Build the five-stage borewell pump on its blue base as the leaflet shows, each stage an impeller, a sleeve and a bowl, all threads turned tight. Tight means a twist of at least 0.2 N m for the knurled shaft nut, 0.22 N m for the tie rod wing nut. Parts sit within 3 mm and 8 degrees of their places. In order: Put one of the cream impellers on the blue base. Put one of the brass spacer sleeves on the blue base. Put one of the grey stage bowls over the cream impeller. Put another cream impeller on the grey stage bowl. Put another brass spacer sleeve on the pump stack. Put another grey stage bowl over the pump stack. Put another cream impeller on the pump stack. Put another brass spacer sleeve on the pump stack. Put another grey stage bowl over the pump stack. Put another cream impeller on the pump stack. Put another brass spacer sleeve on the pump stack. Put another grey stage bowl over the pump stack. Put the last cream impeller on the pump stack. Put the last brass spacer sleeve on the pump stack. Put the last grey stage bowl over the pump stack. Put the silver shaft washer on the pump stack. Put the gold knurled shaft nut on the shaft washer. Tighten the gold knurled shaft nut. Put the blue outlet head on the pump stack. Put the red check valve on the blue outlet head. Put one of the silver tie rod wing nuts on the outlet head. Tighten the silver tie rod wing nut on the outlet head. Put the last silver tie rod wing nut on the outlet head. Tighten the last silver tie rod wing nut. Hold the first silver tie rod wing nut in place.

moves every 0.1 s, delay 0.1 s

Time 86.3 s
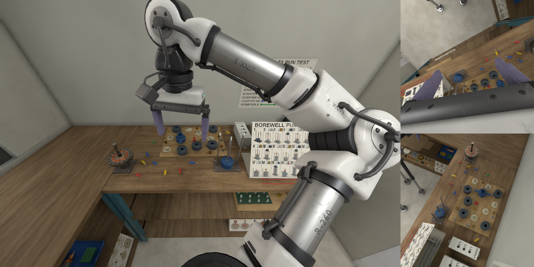C536 R484553322499600500403499524110e560534295

hold
R496501496496499503500
R490504491489498507500
R485504486483496511500
R483503483479495512500
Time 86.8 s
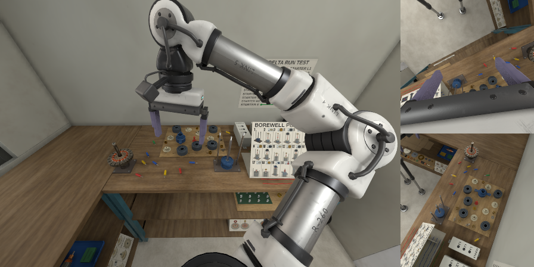C536 R480555319491599487403494522110e560538298

R482500480477493513500
R482497479475492513500e495523520
R482492478473491514500e493524521
R484488477472489513500e490525522
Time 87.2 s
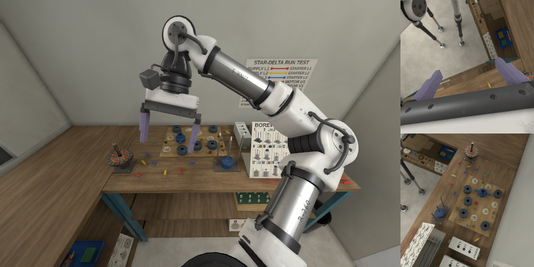C536 R474554312479588458403484516110e558545304

R487485478472487512500e487525523
R490483480472487511500e485526523
R493480483474486509500e483523522
R496480486476485508500e481522521
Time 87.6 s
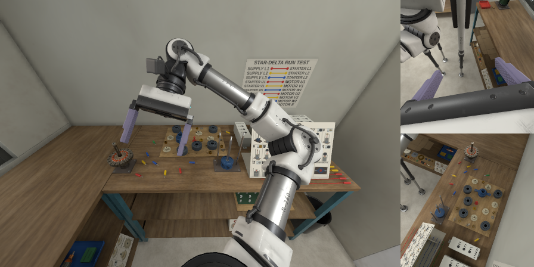C536 R468547303477558422404471506110e552557315

R499479489477484507500e479519520
R501478491477483506500e478519519
R504478493478480506500e475519519
R506478495480478506500e473518518
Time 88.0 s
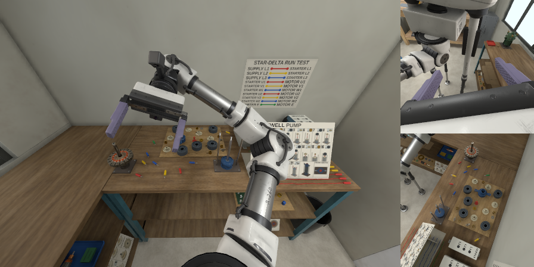C536 R469538299495529404408462493110e543564323

R509478498481477506500e471515517
R511479500483476506500e466520518
R514481502485474506500e452543522
R515484504487472507500e435558522
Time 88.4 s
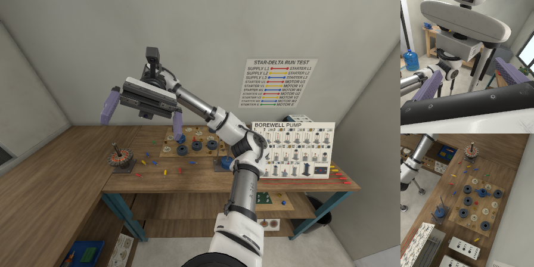C536 R472530299521509403415452477110e534569329

R517487507489471508500e424558516
R518490509492472509500e424549507
R520494511495473510500e422540499
R521497512497472512500e424529493
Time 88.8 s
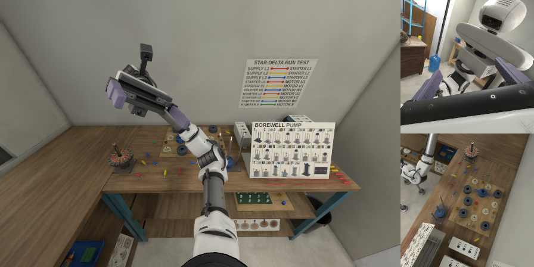C536 R479525301556502417435439455110e506590335

R521501514499472513500e424521487
R522504515501473515500e426514482
R522508517502474516500e428508477
R522512519503474518500e433501474
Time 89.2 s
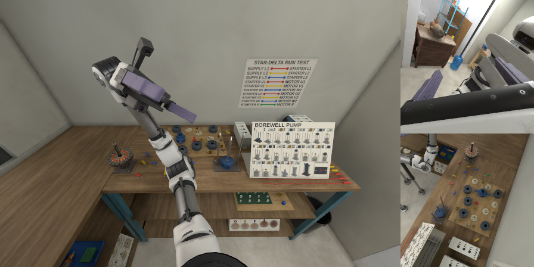C536 R488526307581515443469429436110e476600331

R520516521504474520500e438494472
R518518523504476520500e446490472
R515521524505477520500e454487473
R513523526505478520500e460485474
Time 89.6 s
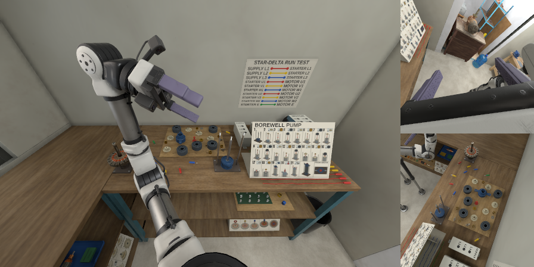C536 R495533316588540474511430429110e452599320

R511527528505478522500e465484475
R509529531505478522500e464480471
R506532533505479522500e464478468
R502534535506479521500e467476467
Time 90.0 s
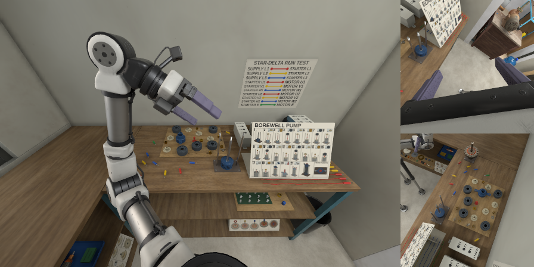C536 R499544328576565503550444434110e437593310

R499536537506479521500e470475467
R497538539507478521500e471468464
R494542541507477520500e474463461
R491544542508475519500e481465467
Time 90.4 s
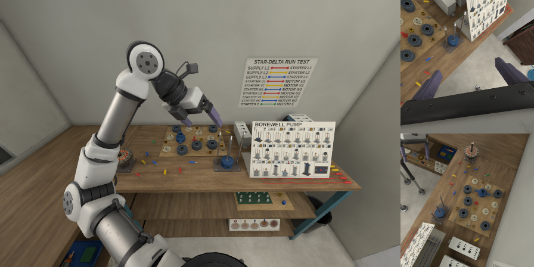C536 R499558343550583527581468450110e424582296

R488546540509474517500e491480482
R486546538509474516500
R486540531508477512500
R488532520506482509500
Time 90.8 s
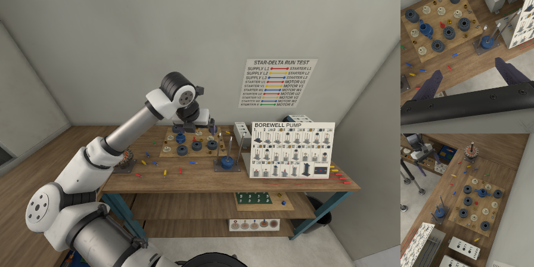C536 R493578359516586548598493480110e419574288

R493519510504489505500
R498508504502495503500
hold
hold
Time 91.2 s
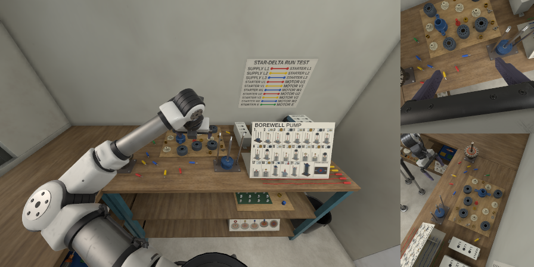C536 R490585363503585553600500494110e419573287

hold
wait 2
B503503500
B509510500
B518519500
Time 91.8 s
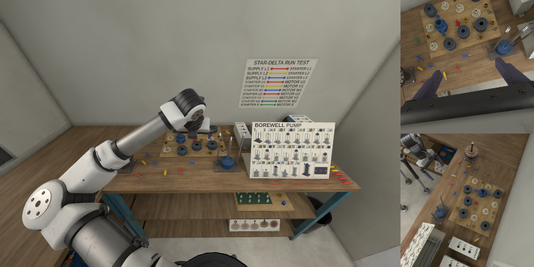C536 R491584363503584553600500494110e419573288

B527528500
B533534500
B536537500
B535537500
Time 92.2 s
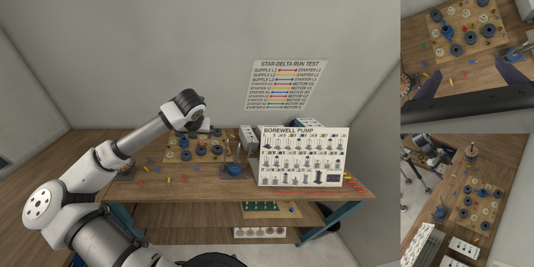C536 R491585363503585553600500494110e419573287

B532534500
B527528500
B519519500
B509510500
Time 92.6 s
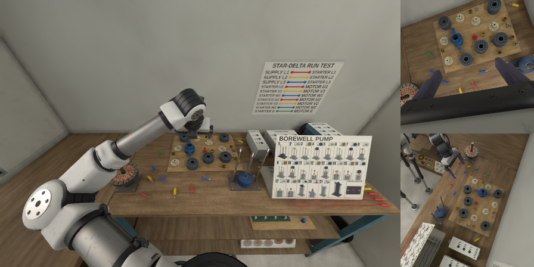C537 R491585363503585553600500494110e420572287

hold
hold
hold
hold
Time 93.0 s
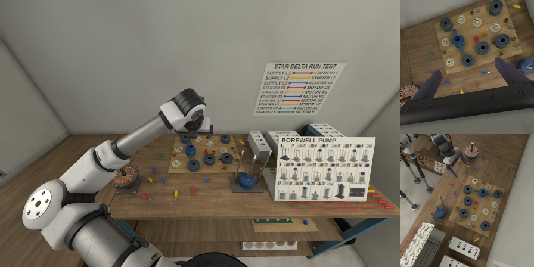C536 R491584363503585553600500494110e419573288

hold
hold
R506509506
R513519514
R520530525
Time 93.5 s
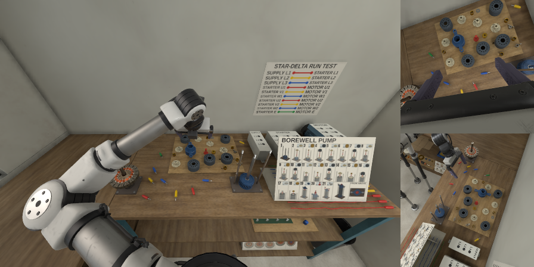C536 R491586364503585553600500494110e419573288

R525535532502501500495
R527538536503501500500
R529538538505502500460
R529537538506502499460
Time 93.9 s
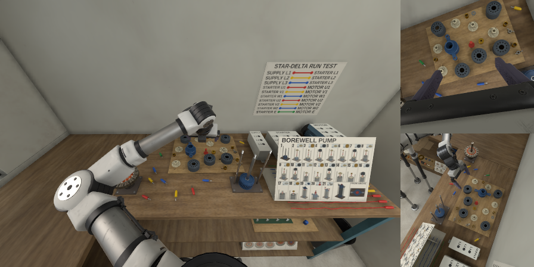C536 R501599375504584554600500493110e425577298

R530536538506502499460
R530536538506502499460
R531536538506503500460
R532536538506503499470
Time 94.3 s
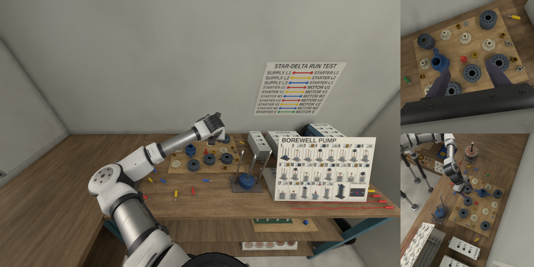C536 R514616392506579561599500490059e436587310

R532535537506502499500
R532535537506502499500
R531535535505502499500
R526531528
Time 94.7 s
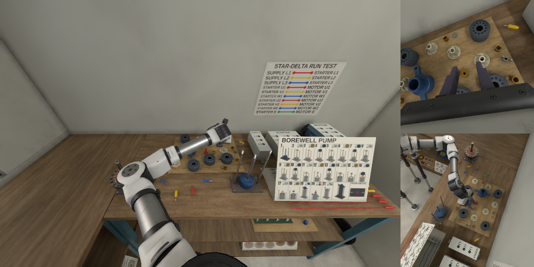C536 R526628405508575565599500487036e445593317

R518525520502500500500
R509514510
R503505504
hold
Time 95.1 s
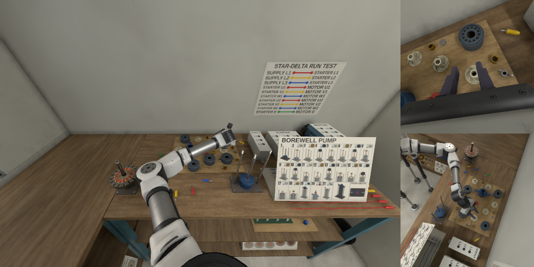C536 R534639413509573567599500486036e454598322

hold
R504511499500502500500
R507521498500503500500
R506526498
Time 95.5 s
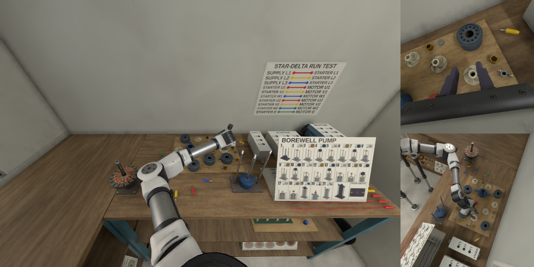C536 R535641413510573567599500485036e454599322

R503521499
R500513500
hold
hold
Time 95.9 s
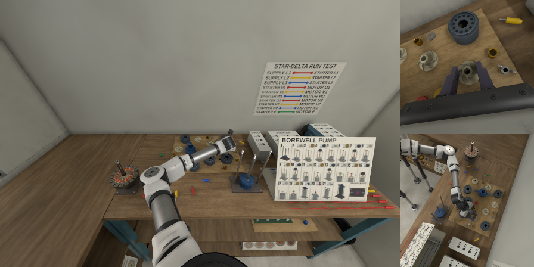C536 R536649413511573567599500484036e455603321

R500499499500500500473
hold
hold
hold
hold
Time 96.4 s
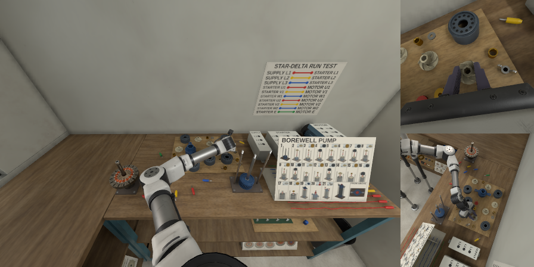C536 R536649412511573567599500484019e455603321

hold
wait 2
R501487500
R501473498
R504458491
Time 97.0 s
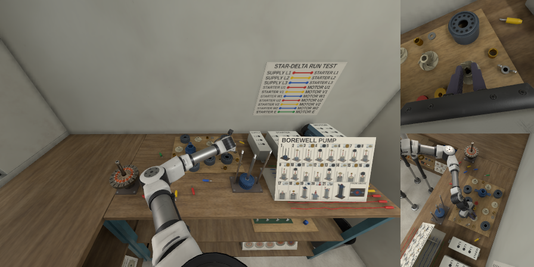C536 R536647412511573567599500484018e455603321

R506451483500499500500
R510448475500497500500
R512450470500496500500
R513453465500496500500
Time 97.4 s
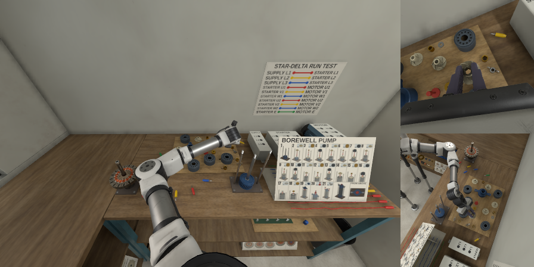C536 R539626405509573568599500486018e454592323

R513456462500496500500e503473505
R514459459500495500500e506474506
R515462456499495500500
R516465454499495500500
